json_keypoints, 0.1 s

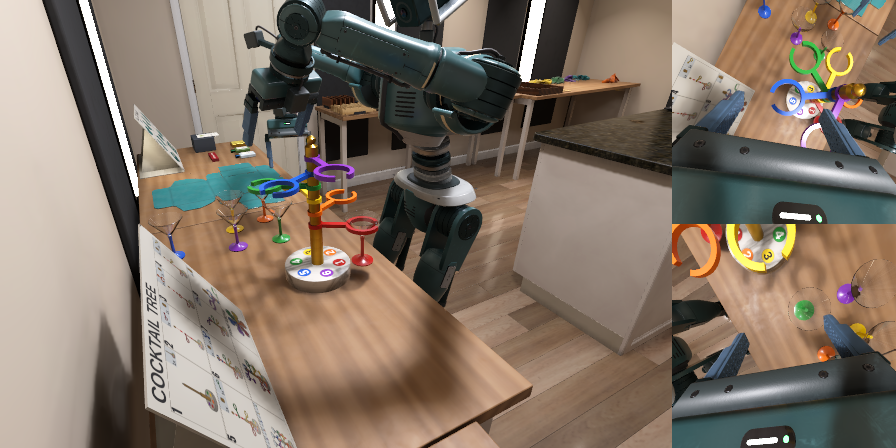R 409 -90 234, 9 34 -94, 97 -25 0, 100. L 542 237 404, 13 -48 -87, -97 -26 0, 100. Base. Camera 737 912 566, -38 -81 -46, -90 43 -2
{"right": {"points": [398.2, -130.3, 346.8, 351.0, -74.5, 234.2, 467.4, -104.7, 234.7]}, "left": {"points": [525.8, 294.7, 508.2, 483.4, 221.5, 403.8, 599.7, 253.0, 404.1]}, "base": [0.0, 0.0, 0.000]}

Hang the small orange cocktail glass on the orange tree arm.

{"right": {"points": [421.7, -178.9, 325.7, 373.6, -126.8, 211.7, 490.0, -157.0, 212.2]}, "left": {"points": [526.1, 294.6, 508.0, 483.8, 221.5, 403.7, 600.0, 253.0, 404.0]}}
